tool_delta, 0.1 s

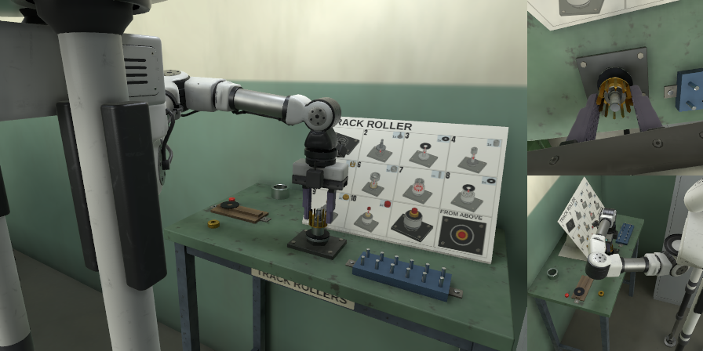R 122 311 732, 1 100 0, 89 -1 -45, 40. Base. Camera 387, 0 29 96, 100 0 0

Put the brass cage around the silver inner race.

R500500516500500500488
